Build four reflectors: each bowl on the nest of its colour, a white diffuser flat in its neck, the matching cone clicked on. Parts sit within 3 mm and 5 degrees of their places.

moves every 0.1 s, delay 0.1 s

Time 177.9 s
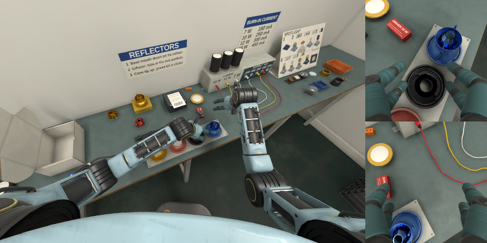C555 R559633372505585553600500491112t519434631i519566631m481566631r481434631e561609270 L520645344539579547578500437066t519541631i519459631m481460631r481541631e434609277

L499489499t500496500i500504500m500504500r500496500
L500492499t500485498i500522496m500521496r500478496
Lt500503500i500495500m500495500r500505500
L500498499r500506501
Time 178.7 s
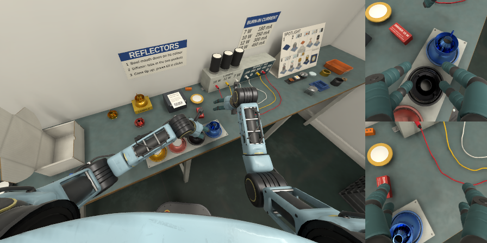C555 R559633372505585553600500491112t519434631i519566631m481566631r481434631e561609270 L520641344539579547578500437037t519528630i519475630m481474630r481525630e434608278

L499500499t500501501i500496501m500497501r500504501
L500504499r500503501
L500508499
L500512499e499500500
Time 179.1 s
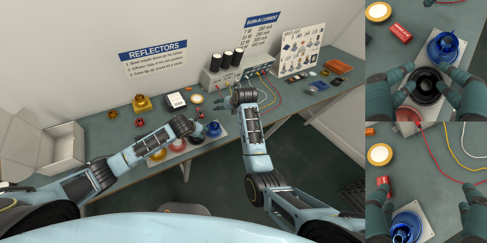C555 R559633372505585553600500491112t519434631i519566631m481566631r481434631e561609270 L520642344539579547578500437039t519528631i519473631m481473631r481527631e434608278

L500512499
L500514499
L500516500m500499501r500502501
hold
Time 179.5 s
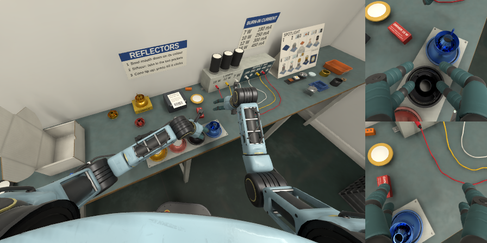C554 R559632373505585553600500491112t519434631i519566631m481566631r481434631e561609271 L520643345539579548577500437040t519528631i519472631m481472630r481526630e434608279

L499514500m500499502r500503501
L499510500r500504501
L499506500r500504502
L498501500r500505502
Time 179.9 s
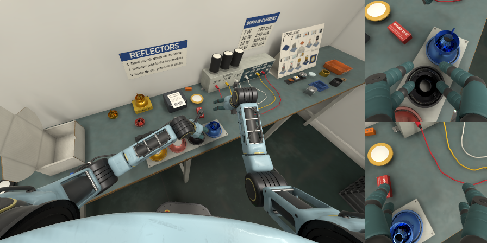C554 R559633373505585553600500491112t519434631i519566631m481566631r481434631e561609271 L520643345538579548578500437040t519528631i519472631m481473630r481526630e434608279

L499496499m500498502
L499491499m500498502
L500486498m500497502
L499487498m500499500r500501500
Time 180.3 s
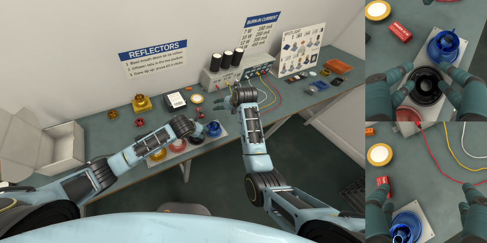C555 R559632373505585553600500491112t519434631i519566631m481566631r481434631e561608270 L520641344538580547578500437040t519528631i519472631m481472632r481530632e434608278

Lm500501499r500498499
hold
hold
L500500500
L500498500
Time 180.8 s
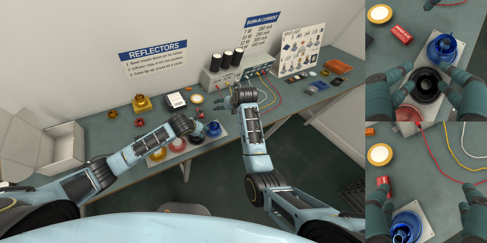C555 R559632372505585553600500491112t519434631i519566631m481566631r481434631e561609270 L520639344539579547578500437040t519528631i519472631m481472631r481528631e434608279

L498492500
L493485501501499500500
L480484504500496500500e488496503
L466487509499492501500t500505500i500494500m500494500r500506500e481496501
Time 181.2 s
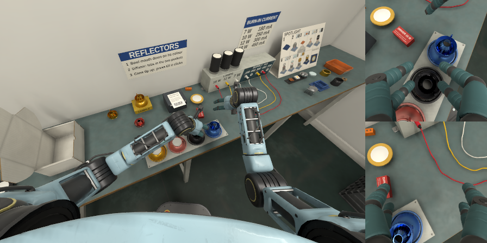C555 R559632372505585553600500491112t519434631i519566631m481566631r481434631e560609270 L518636345538579548578500437040t519528631i519472631m481472631r481528631e433608279

L452493513497488501500t500517500i500483500m500482500r500517500e475496498
L444497515497486501500e473496495
L441499516497485501500i500488500e472496493
L440501516497485501500e473495493
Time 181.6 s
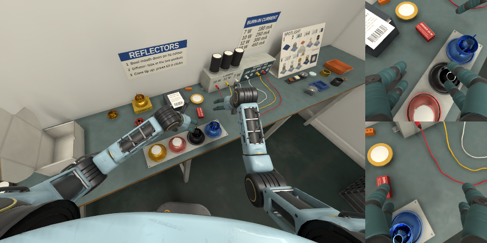C555 R559633372505585553600500491112t519434631i519566631m481566631r481434631e561609270 L500634350530581550587499450071t519544631i519457631m481457632r481543631e423606278

L440504517497485502500e475495493
L441505517497485502500e476494493
L441508516497485502500e478494493
L441509516497485501500e479494493
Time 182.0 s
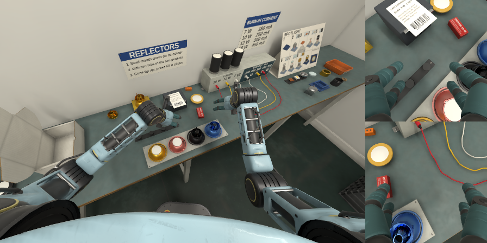C555 R559633372505585553600500491112t519434631i519566631m481566631r481434631e561609270 L479635356520583551594498466074t519545631i519455631m481455631r481545631e414604275

L441510516498485501500e481494493
L441511516498485502500e483493494
L442513516497485502500
L443513516497486502500
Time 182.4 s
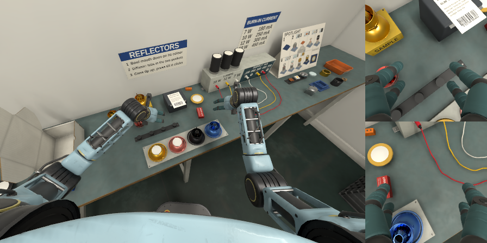C555 R559633372505585553600500491112t519434631i519566631m481566631r481434631e561609270 L459640362510585551599499483074t519545631i519455631m481455631r481545631e408602272

L446513514497486501500
L452512512498488501500
L463510509499490501500
L474507507499493501500
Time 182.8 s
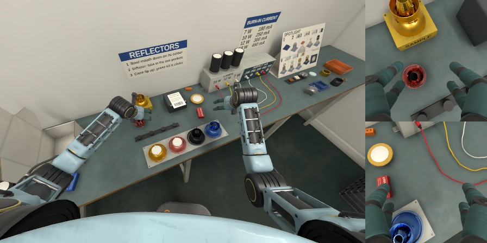C555 R559633372505585553600500491112t519434631i519566631m481566631r481434631e561609270 L441644367502587549600499498074t519545631i519455631m481455631r481545631e405601271

L486503503
hold
hold
hold
hold
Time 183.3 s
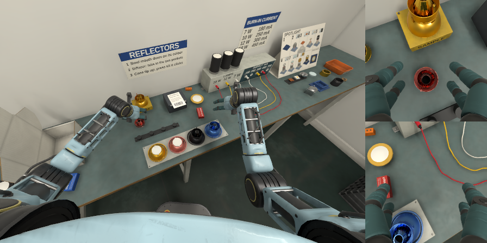C555 R559633372505585553600500491112t519434631i519566631m481566631r481434631e561609270 L437645368500587549600500502074t519545631i519455631m481455631r481545631e405600271

hold
hold
L501499499
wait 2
L501506501
L501513503500499501500
L501521504
L501524503e507503503
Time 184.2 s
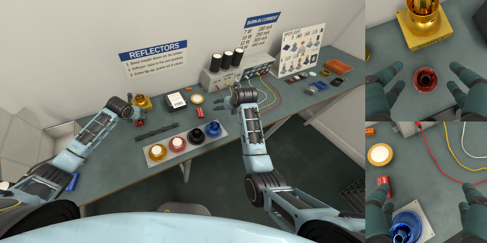C555 R559633372505585553600500491112t519434631i519566631m481566631r481434631e561609270 L438648369499587549600500502074t519545631i519455631m481455631r481545631e407601272

L500523501
L500518500
L500510499
hold
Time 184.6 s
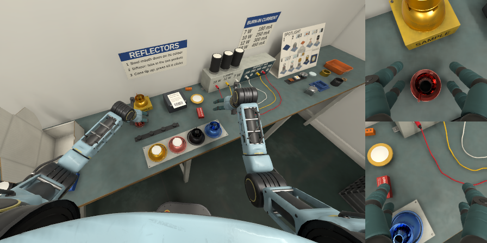C555 R559633372505585553600500491112t519434631i519566631m481566631r481434631e561609270 L438655369498587549600500502074t519545631i519455631m481455631r481545631e408602272

hold
Lt500495500i500506500m500505500r500494500
Lt500489500i500512500m500511500r500488500
Lt500489500m500511500
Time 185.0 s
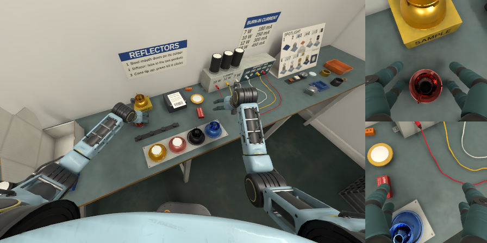C555 R559633372505585553600500491112t519434631i519566631m481566631r481434631e561609270 L438656369498587549600500502072t519544631i519456631m481455631r481544631e408602272

Lt500498500i500503500m500503500r500496500
Lt500494499i500510499m500510499r500489499
Lt500498500i500503500m500503500r500497500
Lt500492499i500511499m500511499r500489499
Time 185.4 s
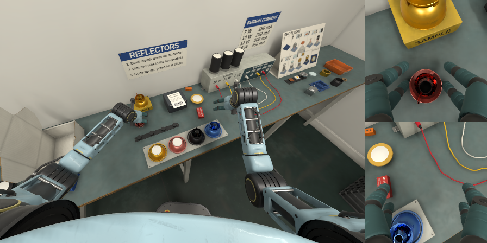C555 R559633372505585553600500491112t519434631i519566631m481566631r481434631e561609270 L438656369498587549600500502050t519534631i519468631m481465631r481534631e408602272

Lt500499500i500498500m500503500r500499500
Lt500501500m500503500
Lm500504499r500499500
Lr500498500
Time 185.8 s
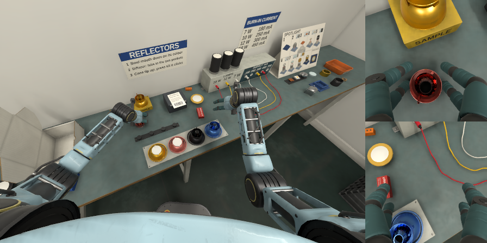C555 R559633372505585553600500491112t519434631i519566631m481566631r481434631e561609270 L438656369498587549600500502047t519532631i519469631m481465631r481534631e408602272

Li500499500m500505499r500497500
hold
Lr500496499
L501498499m500505500r500495499
L503491498
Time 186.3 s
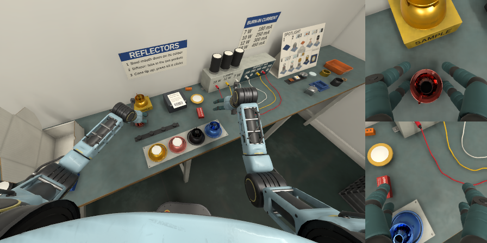C555 R559633372505585553600500491112t519434631i519566631m481566631r481434631e561609270 L438656369498587549600500502049t519533631i519468631m481466631r481535631e408602272

L506483495500501500500r500495500
L517479486500504500500m500506499r500494499
L529479476500509500500
L540481467500513500500
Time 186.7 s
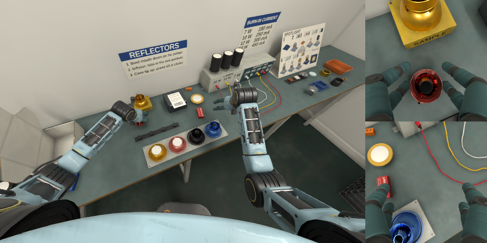C555 R559633372505585553600500491112t519434631i519566631m481566631r481434631e561609270 L440652368499587549600500501049t519533631i519468631m481466631r481535631e407602272

L546482462500515500500m500506499r500493499e495502490
L549484460500516500500m500507500r500493500e497502492
L551486459500517500500e500503494
L551487458500518500500r500493500e503504495
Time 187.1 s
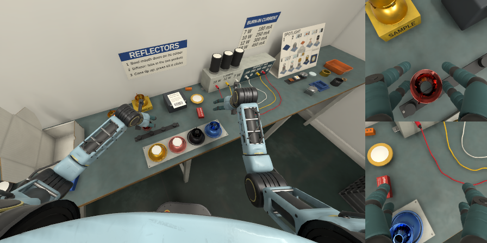C555 R559633372505585553600500491112t519434631i519566631m481566631r481434631e561609270 L454646356507587549599501485049t519533631i519468631m481466631r481534631e405602268

L552487458500519500500r500492499e505505497
L552489458499517500500m500508499r500492499e510507498
L552491459499515500500e514509500
L549494460499513500500r500492499e517510500
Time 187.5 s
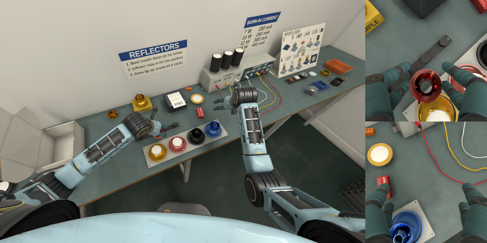C555 R559632373505585553600500491112t519434631i519566631m481566631r481434631e561609270 L474641340517587546593501463049t519533631i519468631m481466632r481534631e408605266

L544496464500511500500r500491499e517509500
L535498471500509500500m500509498
L525499479500507499500
L514499488
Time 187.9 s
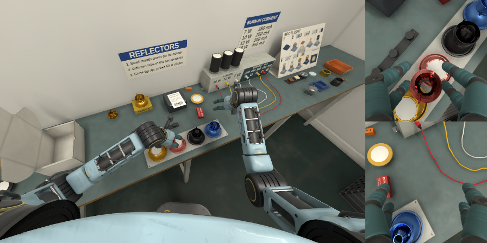C555 R559633373505585553600500491112t519434631i519566631m481566631r481434631e561609270 L487640330522587544588502453049t519533631i519468631m481466631r481534631e412607266

hold
Lm500509498r500490498
hold
hold
Lm500510499
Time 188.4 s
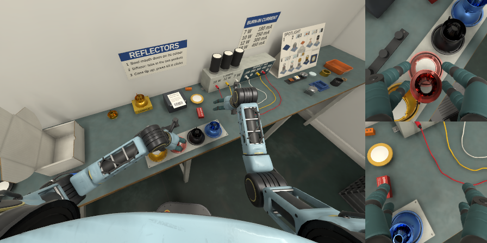C555 R559633373505585553600500491112t519434631i519566631m481566631r481434631e561609270 L491640327524587543586501449049t519533631i519468631m481466631r481533631e413608265

hold
L499500499m500511499r500490499
hold
L499500499
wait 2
L503500501r500489498
L507501504500501500500m500511498
